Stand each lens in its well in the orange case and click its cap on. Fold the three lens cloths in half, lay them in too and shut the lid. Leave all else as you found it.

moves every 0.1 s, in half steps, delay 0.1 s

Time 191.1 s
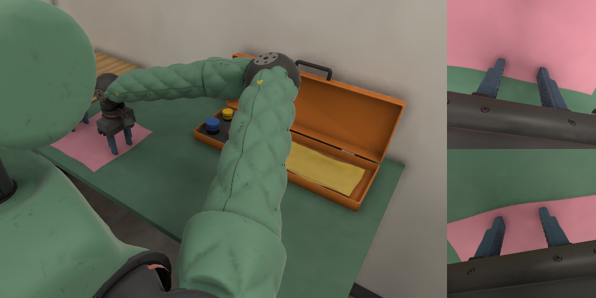C539 R424674471500600500444500417051e530582412 L379674501500600500444500417048e282597423

R500502496 L500502498
R500504496500500500493 L500504498500500500495
hold
hold
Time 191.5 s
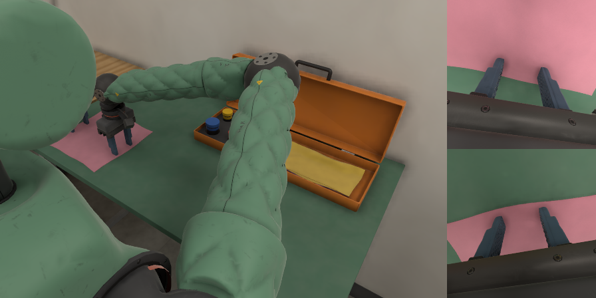C539 R424674471500600500444500417051e530582413 L379675501500600500444500417050e282596423

R500502498 L500502498500500500494
R502502498500500500492 L500502498500500500492
hold
R500502496500500502492 L500502498500500500492
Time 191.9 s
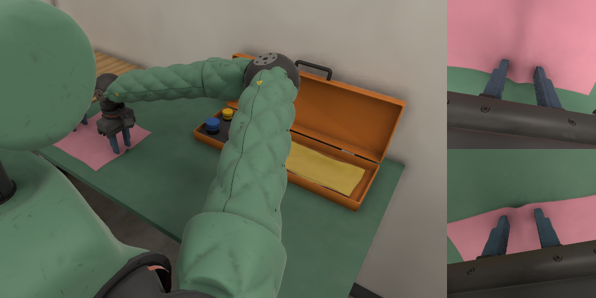C539 R424674471500600500444500417037e530582413 L379675501500600500444500417038e282596423

hold
R500502498500500500492 L500502498500500500492
hold
R500502496500500500493 L500500496500500500492
